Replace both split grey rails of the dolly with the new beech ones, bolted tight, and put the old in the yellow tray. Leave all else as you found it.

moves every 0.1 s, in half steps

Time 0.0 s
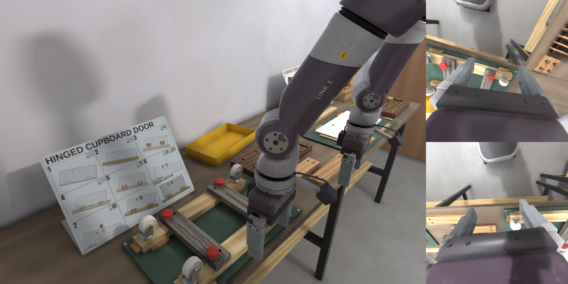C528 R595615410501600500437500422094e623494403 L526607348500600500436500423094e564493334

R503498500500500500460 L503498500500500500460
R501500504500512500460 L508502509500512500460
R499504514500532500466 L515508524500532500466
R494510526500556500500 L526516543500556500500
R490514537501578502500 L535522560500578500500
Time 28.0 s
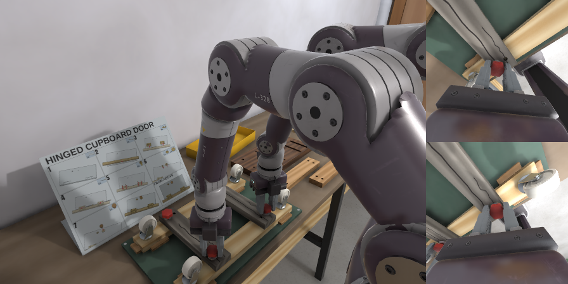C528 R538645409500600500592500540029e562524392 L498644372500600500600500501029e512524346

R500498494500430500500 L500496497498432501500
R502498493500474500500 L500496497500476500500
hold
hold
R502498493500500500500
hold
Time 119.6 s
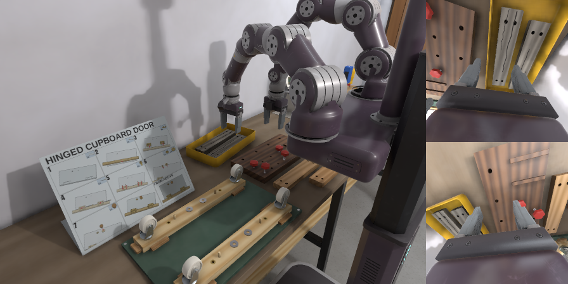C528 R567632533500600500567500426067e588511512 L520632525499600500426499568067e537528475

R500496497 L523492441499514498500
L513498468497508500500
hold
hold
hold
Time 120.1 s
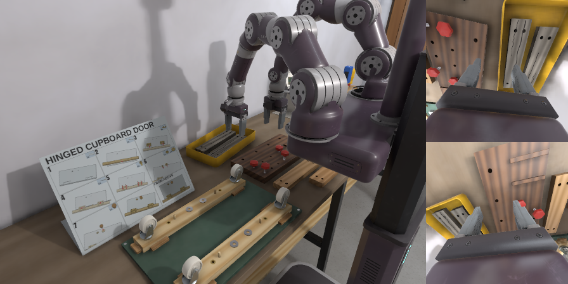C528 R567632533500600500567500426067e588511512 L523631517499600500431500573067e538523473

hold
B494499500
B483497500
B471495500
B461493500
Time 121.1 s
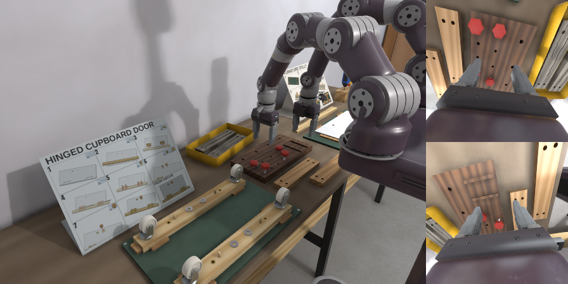C528 R597632509500600500567500426067e618511489 L553631494499600500431500573067e569522450

B438489500
B443490500
B449492500
B457493500
B467494500
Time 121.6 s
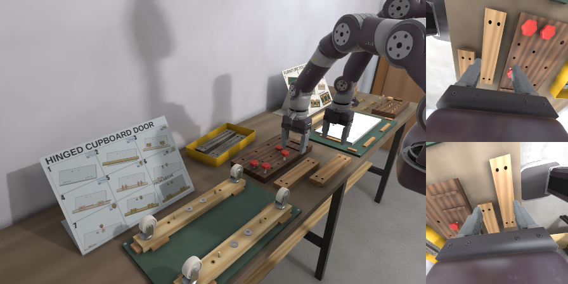C528 R621632491500600500567500426067e642511471 L577631476499600500431500573067e592523432

B479496500
B490499500
hold
hold
hold
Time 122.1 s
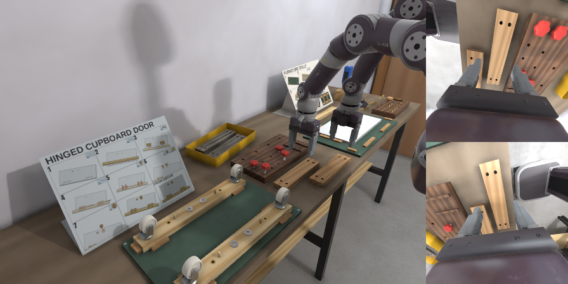C528 R625632488500600500567500426067e646511468 L581631473499600499431500573067e596523428

hold
hold
R496518493 L499518498
R488542492500498500500 L493544501
R484568490500496500500 L490570501502500499500
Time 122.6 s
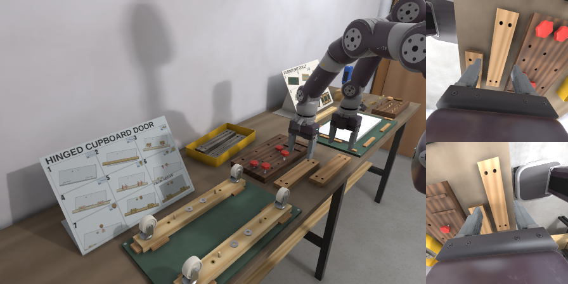C528 R624636487500600500568500426067e644515468 L581635473499600499431500573067e596527429

R487580490500496500500 L490582501
R495570491 L496570498
R502548493 L500546497
R503522495 L502522496
L502506496
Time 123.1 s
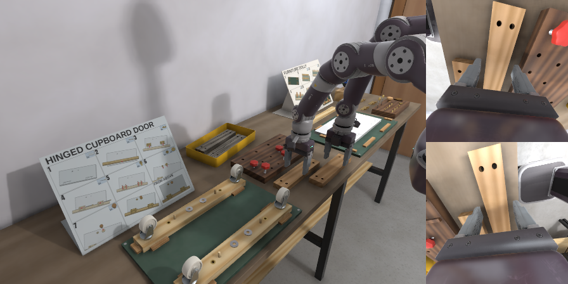C528 R622652486500600500569499427067e639528471 L579651473500600500431500573067e594539432

R500498500501500502500
R500498500
hold
hold
hold
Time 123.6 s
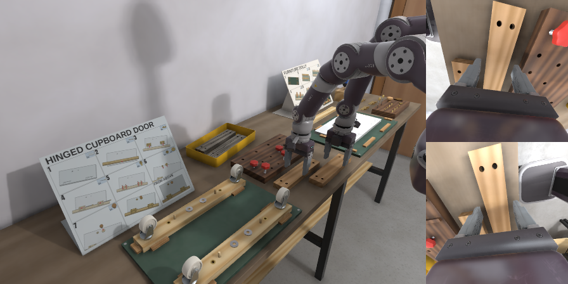C528 R622652486500600500569500427067e639528471 L579651473500600500431500573067e594539432

R500518497 L500516497
R499536498 L500534500
R497542500 L498542501
R498536501 L498538501
R502520499 L500520497
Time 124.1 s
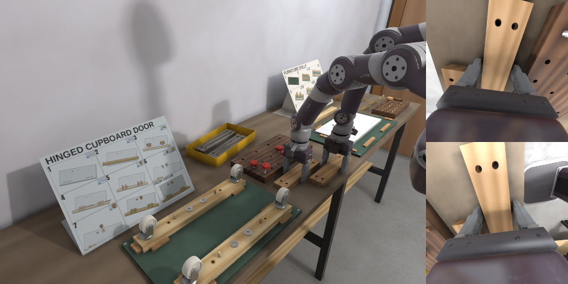C528 R622661486500600500569500427067e637536473 L579660474500600500431500573067e593547433

L502504496
hold
R500498497
R500498497500500500460 L499498498500500500460
R499498498500500500460 L499500498500500500460
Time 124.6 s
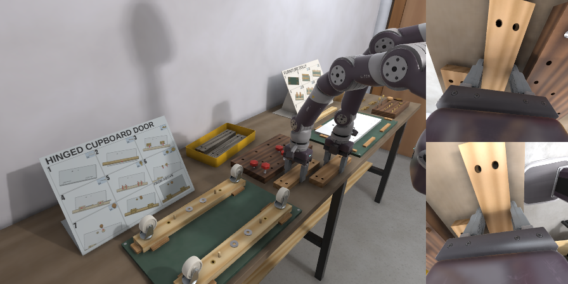C528 R622661486500600500569500427054e637537473 L579660474500600500431500573054e593548433

R502498499500500500460 L502498499500500500460
R502498499500500500490 L502498499500500500490
R502498499500500500490 L502498499500500500490
R500498497500500500490 L500498497500500500490
hold
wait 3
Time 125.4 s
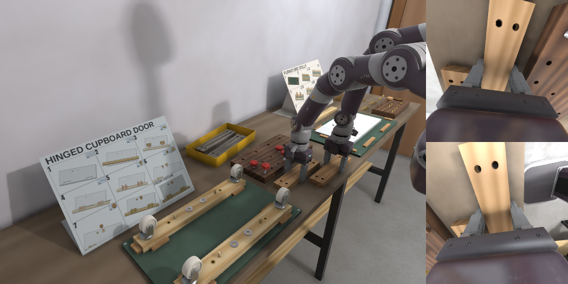C528 R622661486500600500569500427054e637537473 L579660474500600500431500573054e593548433

R502480499 L502480499
R500458500 L500460500
R500434497 L502434499
R502416496 L500416497
R500402497 L500402497
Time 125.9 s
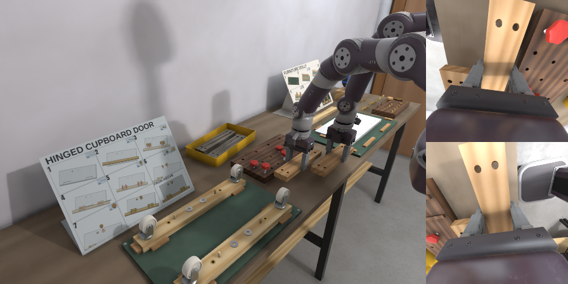C528 R622646486500600500569501427054e640525470 L579645474500600500431499573054e594537432

R500400497 L500400497
R500420497 L502418499
R500446500 L502444499
R500472500 L500472500
hold
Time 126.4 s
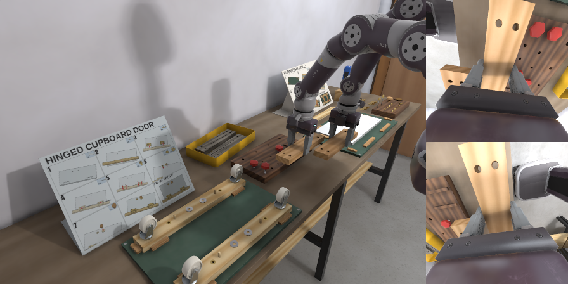C528 R622631486500600500569500427054e645510466 L579630474500600500431500573054e595523428

hold
hold
R507496499500516500500 L491496486500482500500
R514496501500536500500 L481496474500460500500
R519496504500558500500 L469496460500438500500
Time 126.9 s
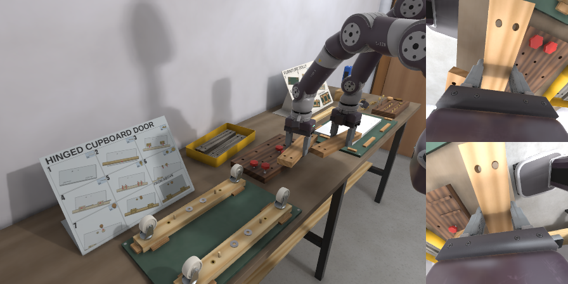C528 R624631487500600500554500416054e646510466 L576630471500600500418500557054e594522427

R522496508500574500500 L462496446500422500500
R518496509500584500500 L461494426500414500500
R508496506500584500500 L464494410500414500500
R501494504500584500500 L467494402500416500500
R497494505498586501500 L469494398500418500500
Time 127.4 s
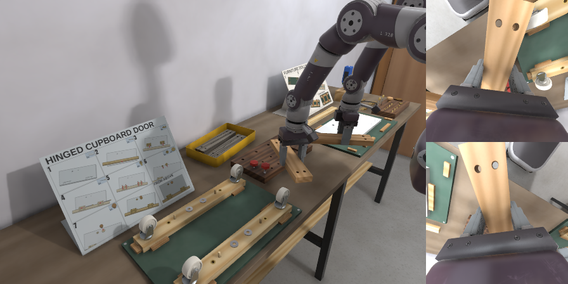C528 R626630489501600500477500403054e647510468 L566629449500600501402500480054e586515417

R495494504498582501500 L471494401497422500500
R495494504501576502500 L474494407497426500500
R495496504501560502500 L479494429498444501500
R497496503501542502500 L487496451500462500500
R501496502500520500500 L494496474500482500500
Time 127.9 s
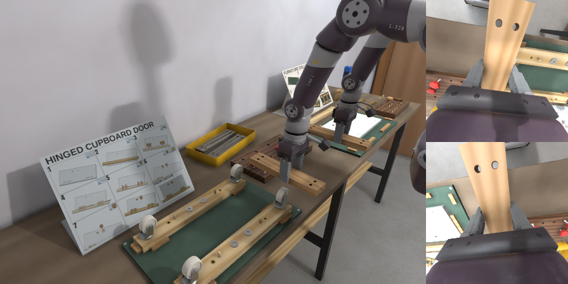C528 R625630491500600500429500430054e647510468 L560629430500600500426500433054e581509406

R502496499500506500500
R502498499
L503498500500500500500
hold
B501505500
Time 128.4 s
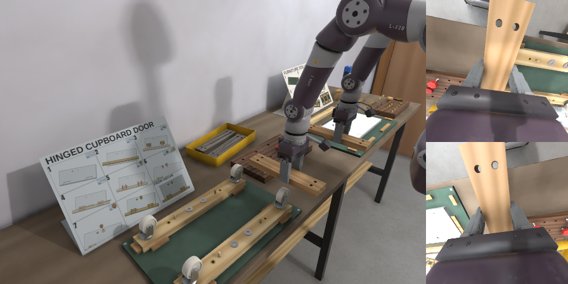C528 R625630491500600500428500431054e647510468 L560629430500600500426500432054e580509406

B502513500
B503523500
B504532501
B505541501
B507548501
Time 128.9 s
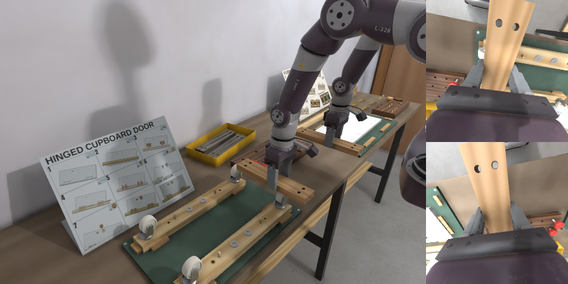C528 R611630481500600500428500430054e636510460 L546629420500600500427500432054e569509397

B508555501
B508560501
B508563501
B509566501
B510569501
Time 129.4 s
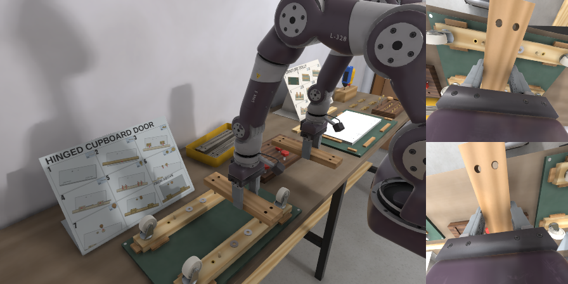C528 R583630461500600500428500430054e609510441 L518629400500600500427500432054e542509378

B510569501
B509567501
B509565501
B508561501
B508555501
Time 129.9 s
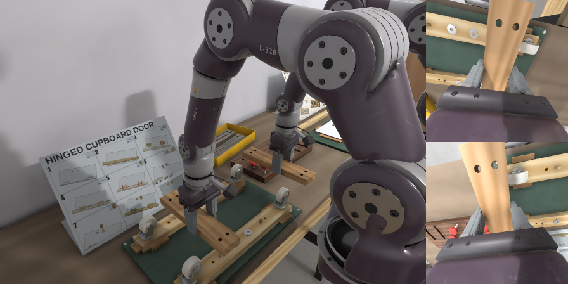C528 R553630440500600500429500430054e579510420 L489629378500600500427500432054e512509357

B507549501
B506541501
B504534500
B503525500
B502515500
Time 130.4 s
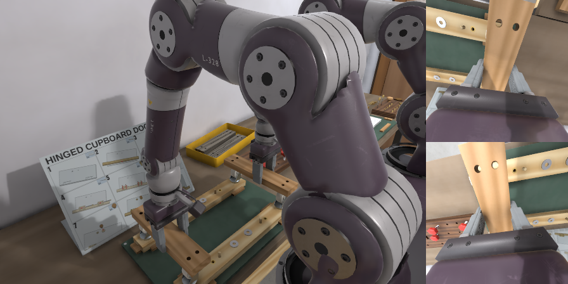C528 R538630429501600500429501430054e562510408 L473629367500600500427501432054e495509344

hold
hold
hold
hold
hold
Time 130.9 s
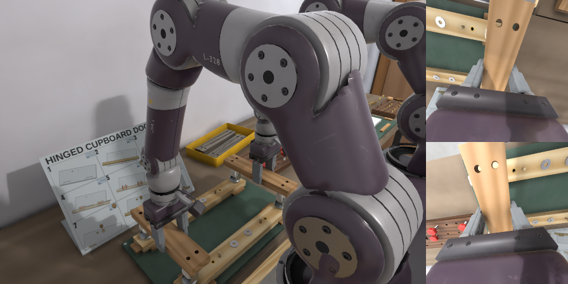C528 R538630429500600500429500430054e560510407 L474629367500600500427500432054e494509344

R496496495 L502498499
R485498489 L513498515
R469498482 L525500536
R448500473500502500500 L540500560
R433506465 L549504577
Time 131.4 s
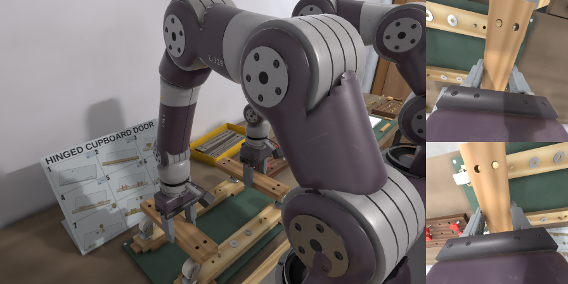C528 R529630424501600500428501431054e556511404 L480629377500600499427499431054e498511348

R443524467500502503500 L548518572
R461540478 L538534557
R483550489 L523550530
R496552495 L509556511
R502546499 L503552500
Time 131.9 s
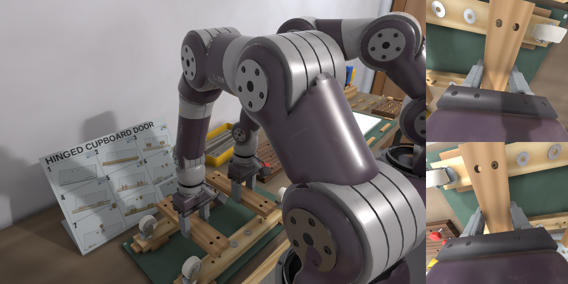C528 R522643421500600500428500431054e548521403 L486642388500600500427500432054e501521359

R503534497 L502540496
R503516497 L500520497
L502504496
R502498499
hold
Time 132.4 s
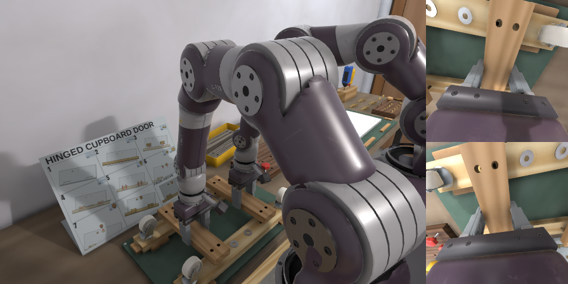C528 R522647420500600500428500431054e547526404 L486646387500600500427500432054e501526360

L500498500
R503502500 L503502500
R504508502 L504506499
R506510500 L504508499
R504510499 L503508500
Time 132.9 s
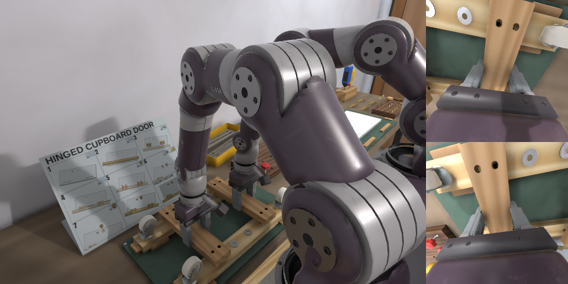C528 R523649421500600500428500431054e546527404 L487648388500600500427500432054e501528361

R502510499 L502510499
R500508500 L500508497
R502504499 L500504497
hold
hold
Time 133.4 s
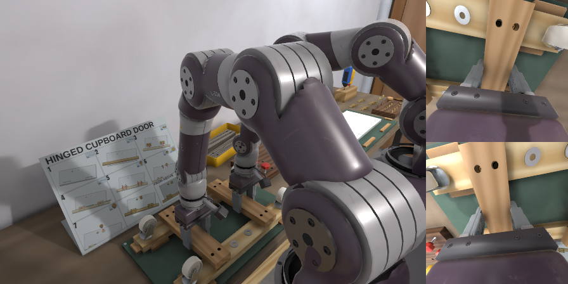C528 R523651421500600500428500431054e546529405 L486650388500600500427500432054e500530361

hold
R502506499 L502506499
R500516500 L502516499
R500512500
L502502499
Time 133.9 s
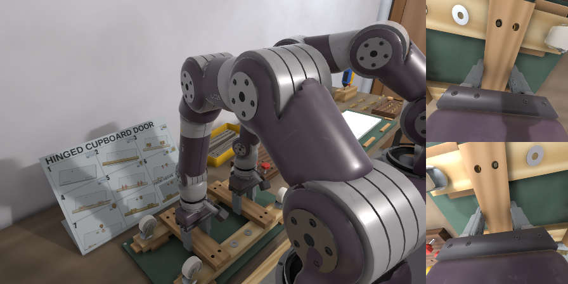C528 R523653421500600500428500431054e545531405 L487652388500600500427500432054e500531362

hold
hold
R502504499500500500511 L502504499500500500511
hold
hold
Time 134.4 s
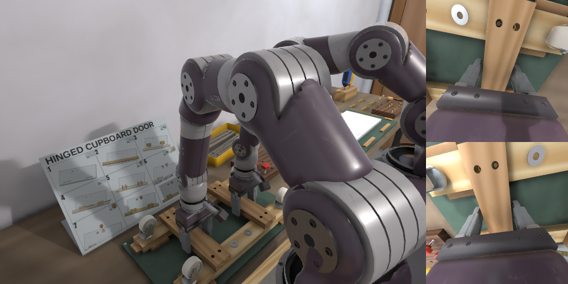C528 R523654421501600500427501431065e545532405 L486653388500600500427500432065e500532362

hold
hold
hold
hold
hold
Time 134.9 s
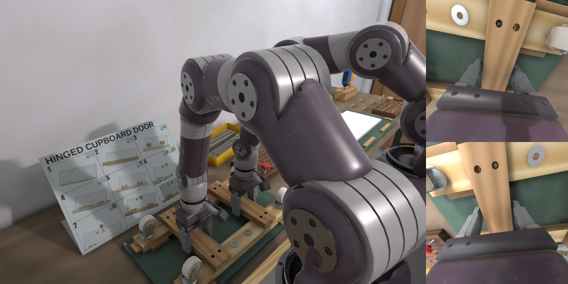C528 R523654421500600500428500431065e545532405 L487653388500600500427500432065e500532362

hold
hold
hold
L500498500
hold
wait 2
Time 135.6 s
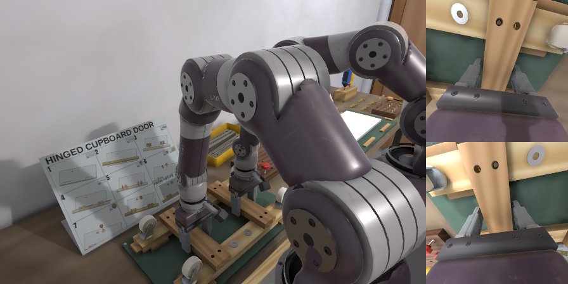C528 R523654421500600500428500431065e545532405 L486653388500600500427500432065e500532362

R500482497 L502478499
R500464494 L501458504
R503452482 L496452529
R503452463500500500469 L488460557500500500469
R501470439 L480478582
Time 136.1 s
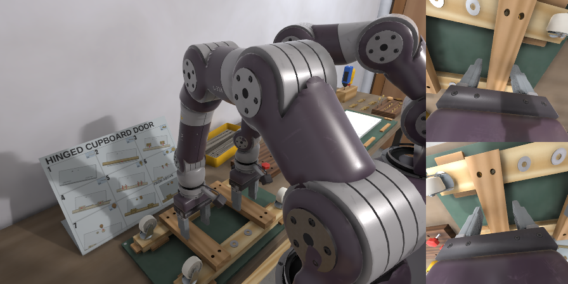C528 R523645417500600501427500431054e547523402 L485644394500600500427500432048e501527362

R500492419 L478494597
R500502413 L477502600
R503502419 L478502595501500502500
R504502436 L484500574
R504500458 L492500549
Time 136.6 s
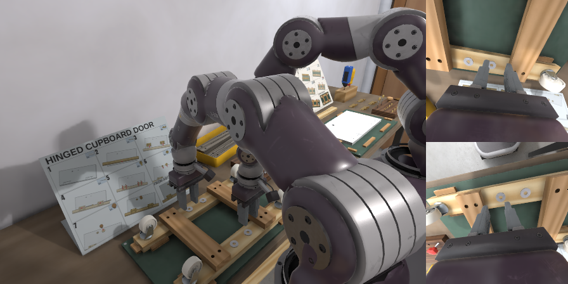C528 R523644398500600501428501431034e544520389 L479643419500600499427499432034e501542370

R502500477 L497500524
L498500507
hold
hold
R502522496498500501500 L503520500
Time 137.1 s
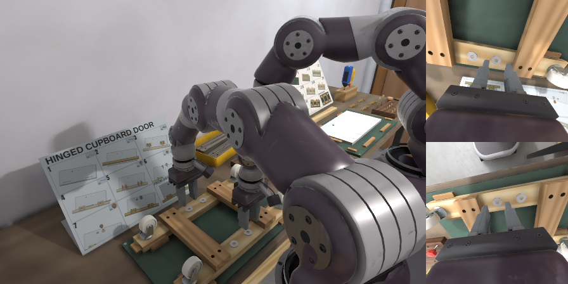C528 R523644395500600500428501431034e543520387 L478644422500600500427500432034e501545371

R502544496 L503542500
R502544499 L501546502
R500532500 L500532500
R500516497 L502516499
R500504497
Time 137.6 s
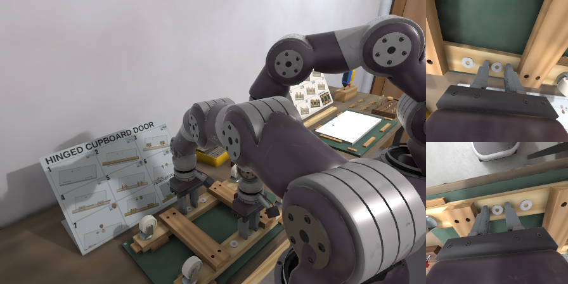C528 R523654395500600500427500431034e540528388 L478653423500600500427500432034e501554371

hold
R502500499
R502500499500502500465 L503500497500500500466
hold
L500500497
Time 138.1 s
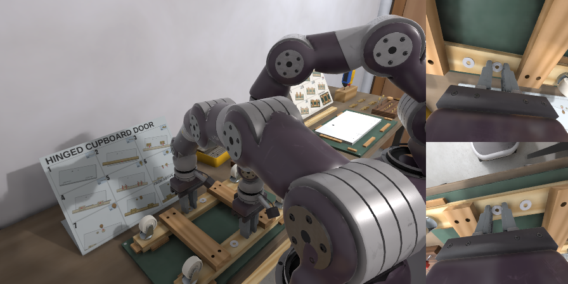C528 R523654395500600500427500432023e540529389 L479653423500600500427500432023e501554371

hold
L500500497
hold
hold
R502476499 L500476497
R504452502 L499452496
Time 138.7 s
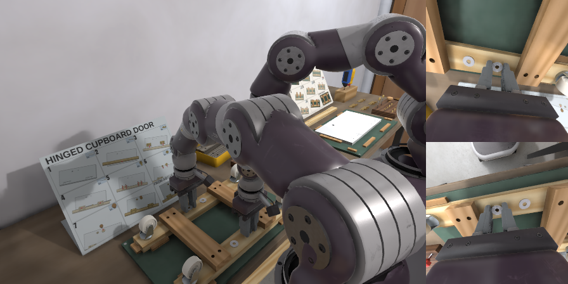C528 R523650395500600500427500432023e541527388 L478650423500600501427500432023e501553371

R517438514 L486436483
R536440527 L469438463
R552458543 L453456451
R561478553 L442476444
R554490549 L447488450
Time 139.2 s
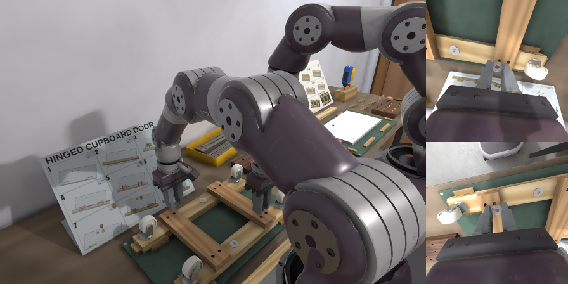C528 R534639405499600499427499432023e550515395 L467639412500600501427500432023e495538366

R541494536 L462492461
R523496518 L481494477
hold
R504498499
hold
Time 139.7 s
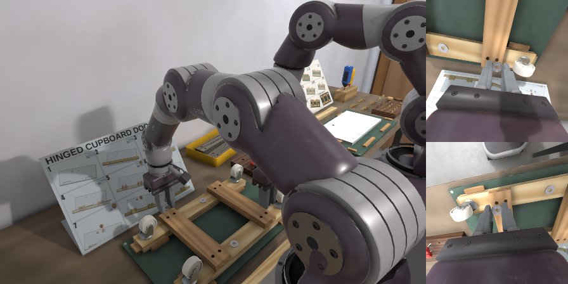C528 R538639408500600500427500432023e554514399 L464638408500600500427500432023e492536363

R500502500 L502502499
R500520500 L502520499
R503536500 L502538499
R503538500 L502540499
R502530499 L500530500
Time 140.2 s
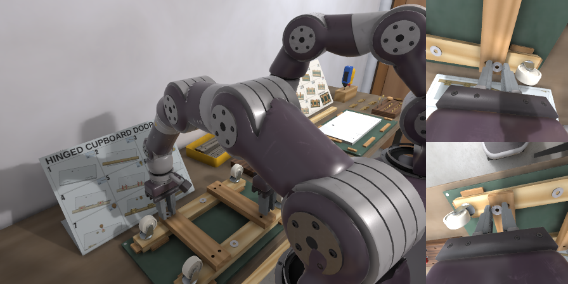C528 R538646409500600499427500432023e551520400 L464646408500600500427500432023e492542364

R503516497 L502516499
R505504496501500502510 L503504497500500500510
hold
hold
R500498500
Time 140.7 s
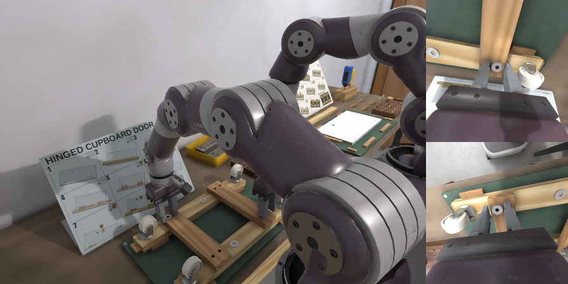C528 R539648409500600500427500432033e551522401 L464647408500600500427500432033e492544364

hold
hold
hold
R497476500 L503476495
R491458508500498500503 L511458488501500502503
R465464530 L538462468
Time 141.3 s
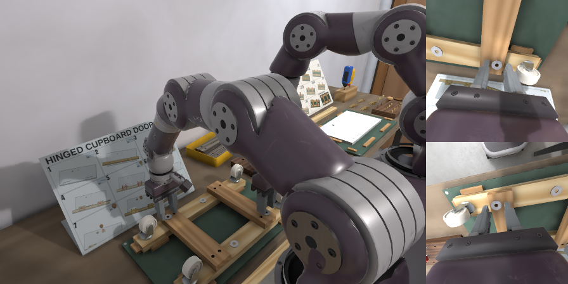C528 R537643410499600500427500431036e552518400 L464643407500600500427500432036e492539364

R437480553 L569478445
R416488565 L586488435
R405492564 L596492434499498498500
R398498552 L604498444
R393504541 L610506454
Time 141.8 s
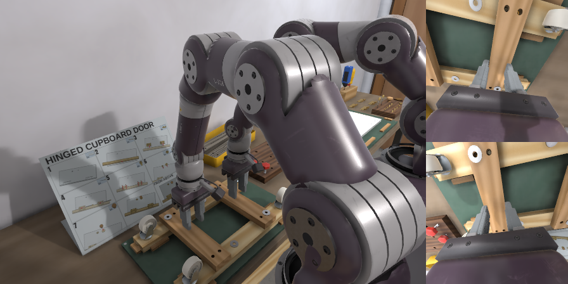C528 R515641425500600499428500431036e546524404 L487640392499600501428500431036e503522360

R390510530501498502500 L614512464
R394512524 L609512471
R416510516 L587510479
R442508509 L559508487
R470504505 L533504493
